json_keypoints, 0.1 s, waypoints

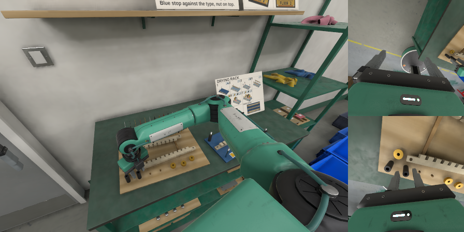R 478 -75 58, 0 0 -100, 27 -96 0, 36. L 553 289 263, 0 0 -100, 0 -100 0, 110. Base. Head -32 38. Camera 129 -44 623, 67 -41 -62, -53 -85 0
{"right": {"points": [478.8, -74.3, 178.4, 470.8, -48.0, 58.3, 486.0, -101.7, 58.5]}, "left": {"points": [553.3, 289.0, 383.2, 553.1, 223.9, 263.3, 553.1, 353.9, 263.1]}, "base": [0.0, 0.0, 0.000], "head": [-0.555, 0.667]}

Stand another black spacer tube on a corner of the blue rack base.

{"right": {"points": [477.9, -73.6, 169.7, 470.1, -47.5, 49.5, 485.4, -101.1, 49.8]}, "left": {"points": [553.3, 289.7, 382.9, 553.2, 224.6, 263.0, 553.2, 354.6, 262.9]}, "base": [-0.1, 0.1, 0.001], "head": [-0.539, 0.666]}
